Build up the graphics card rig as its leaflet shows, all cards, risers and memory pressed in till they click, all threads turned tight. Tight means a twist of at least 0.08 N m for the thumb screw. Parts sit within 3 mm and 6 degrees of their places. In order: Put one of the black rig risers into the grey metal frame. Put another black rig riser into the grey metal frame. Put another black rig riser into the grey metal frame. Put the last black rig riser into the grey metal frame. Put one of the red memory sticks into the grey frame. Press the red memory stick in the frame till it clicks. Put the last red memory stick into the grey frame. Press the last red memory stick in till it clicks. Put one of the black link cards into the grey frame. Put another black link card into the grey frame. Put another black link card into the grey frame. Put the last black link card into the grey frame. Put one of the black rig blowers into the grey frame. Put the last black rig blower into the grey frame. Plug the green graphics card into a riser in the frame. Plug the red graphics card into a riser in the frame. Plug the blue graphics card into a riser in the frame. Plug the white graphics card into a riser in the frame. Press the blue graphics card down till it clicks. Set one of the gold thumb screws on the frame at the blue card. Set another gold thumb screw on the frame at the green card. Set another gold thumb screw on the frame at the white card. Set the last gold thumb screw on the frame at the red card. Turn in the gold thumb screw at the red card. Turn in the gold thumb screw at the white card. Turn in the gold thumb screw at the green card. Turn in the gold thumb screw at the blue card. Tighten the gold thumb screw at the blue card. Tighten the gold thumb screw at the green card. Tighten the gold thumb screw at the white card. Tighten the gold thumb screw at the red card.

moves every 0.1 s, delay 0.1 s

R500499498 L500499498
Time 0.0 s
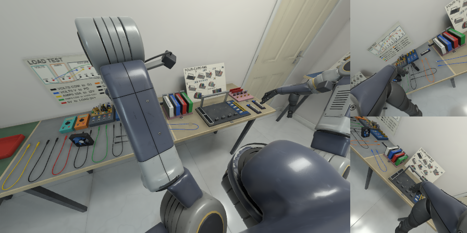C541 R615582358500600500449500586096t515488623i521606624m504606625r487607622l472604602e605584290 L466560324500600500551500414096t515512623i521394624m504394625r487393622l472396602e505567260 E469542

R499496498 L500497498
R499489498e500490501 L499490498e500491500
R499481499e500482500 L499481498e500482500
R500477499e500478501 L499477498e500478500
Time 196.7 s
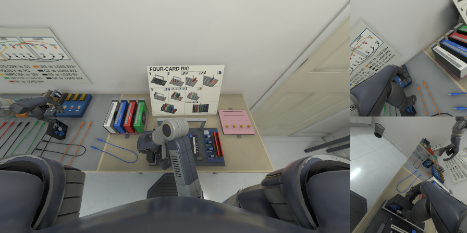C557 R470634291500600502400500503020t515528624i524563625m507563626r490543556l478541551e513619229 L366609323500600500500500400037t515479624i524427625m507427625r490460566l478461560e379582226 E500557

R501504499
hold
hold
R501500499t501511497i499495498m499494497 L497501500501494500500
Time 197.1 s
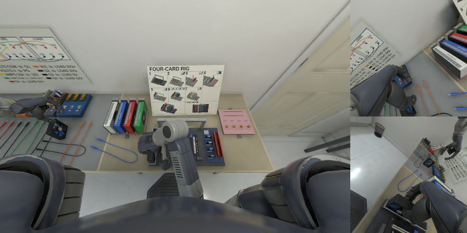C557 R470637292500600502400500503020t515529624i524563625m507563626r490543556l478541551e515620228 L366609323500600500500500400037t515479624i524427625m507427625r490460566l478461560e379582226 E500557

Rt500499500i500499500m500499500 L493503500501487500500
R501499499t500499500i500502500m500502500 L491504500500484500500
R501497499t500498500i500503500m500503500 L490504500500482500500
R501489499t500497500i500504500m500504500 L490504500500482500500e499497500
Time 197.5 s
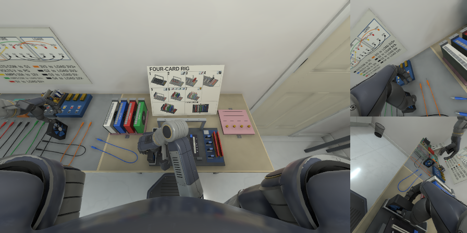C557 R470636291500600502400500503024t515526625i524564626m507565626r490543556l478541551e515620228 L362611324500600500520500402037t515479624i524427625m507427625r490460566l478461560e380583225 E500557

R502480499t500493500i500508500m500508500r500499502l500499501 L489504500500482500500
R507473497t500495500r500498504l501497503 L489504500500481501500
R515472496501499500500r500499503l501498505 L490504500500481501500
R531483493502498500500r500499506l501499503 L490504500500482500500
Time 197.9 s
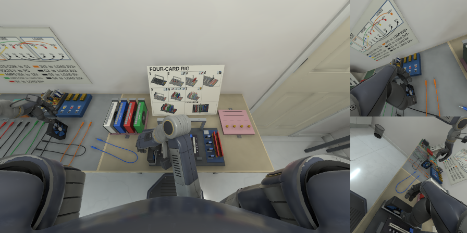C557 R472627291500600503400500503037t515521624i524572626m507572626r490541559l478539553e510617230 L357613324500600500547500412037t515479624i524427625m507427625r490460566l478461560e379583226 E500557

R545498491503498500500l500500502 L490504500500482500500
R551507491503499500500r500499505l500501503 L490504500500482501500
R551510493503499500500r500500502 L490503500500482501500e497499509
R548511496503499499500r500500502l500500503 L490504500500482500500e497498510
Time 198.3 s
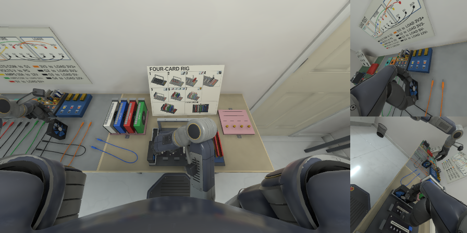C557 R491626288499600507400499501038t515520624i524573626m507573626r490540564l478539557e517621229 L352615325500600500569500428037t515479624i524427625m507427625r490460566l478461560e379584229 E500557

R546512498502499499500e531512495 L490504500500483500500
R539510499502500500500e536512499 L492503500500486500500
R530505501l501500501e535511504 L495502500500490501500
R526503502501500499500e532509506 L496501500500491501500
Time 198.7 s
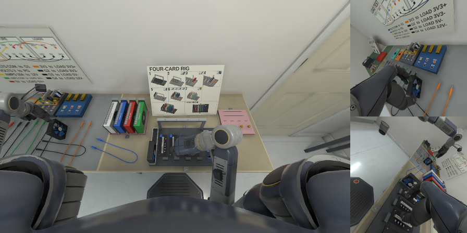C557 R509630288499599511400499500038t515520624i524573626m507573626r490540566l478539559e531627227 L348617325500600500584500446037t515479624i524427625m507427625r490460566l478461560e378584233 E500557

R525503502e529506505 L495501500500491500500
R520502501e525505504 L496501499500493500500
R515501502e520504504 L498500499500495500500
R512500502e516503506 L499500499500496500500
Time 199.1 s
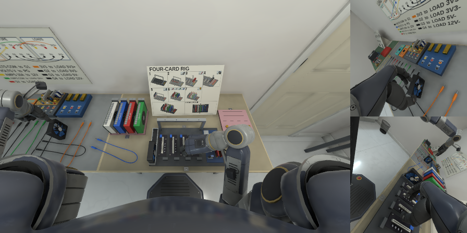C557 R518632289500599512400500500038t515520624i524573626m507573626r490540566l479539560e543629229 L345618325500600500590500457037t515479624i524427625m507427625r490460566l478461560e377584236 E500557

R511499502e514502505 L498500499500497501500
R510499502e513502504 L499500499500497500500
R510499502501500500500e513502504 L499500500500497500500
R510500502e513502503 L499500500500497500500
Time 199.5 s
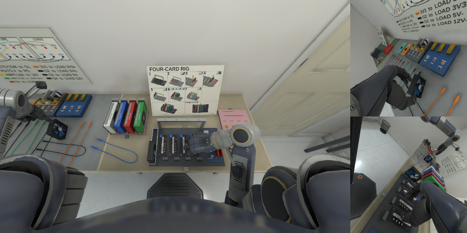C557 R522631290500599512400500500038t515520624i524573626m507573626r490540566l479539560e550630232 L344619325500600500592500461037t515479624i524427625m507427625r490460566l478461560e377584237 E500557

R510499502e512501504 L499500499500496500500
R511499502e511500504 L499499499500496500500
R511500501e511500503 L499500499500497500500
R511500502e512500503 L498500499500497501500
